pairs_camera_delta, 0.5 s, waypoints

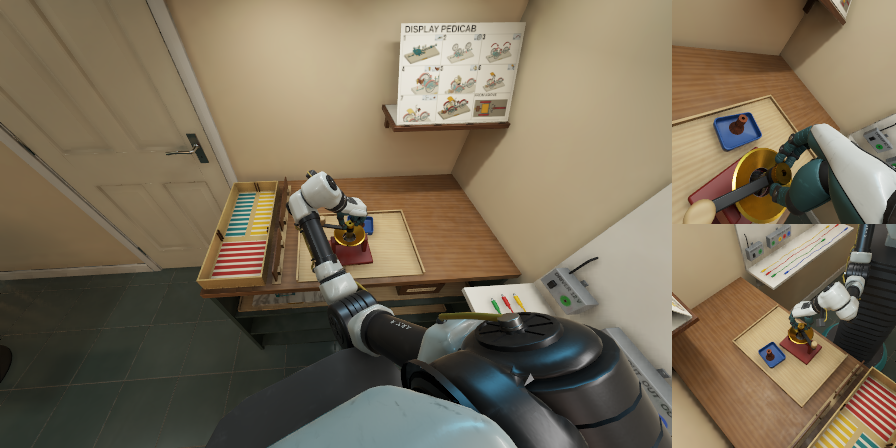R 47 -2 743, 0 67 75, 88 -35 32, 26, tips 14 26 124, 24 66 125, 6 67 124, -10 42 56, -22 42 51. Camera 1551, 0 -67 -74

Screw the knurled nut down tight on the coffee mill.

position x=+1 y=+1 z=-1 rotation rx=-0.3 ry=-34.5 rz=-38.3 grip=+3 thumb thumb_x=+0 thumb_y=-2 thumb_z=+0 index index_x=+0 index_y=+3 index_z=+0 middle middle_x=+0 middle_y=+2 middle_z=+0 ring ring_x=+0 ring_y=-1 ring_z=+2 little little_x=+0 little_y=+0 little_z=+0
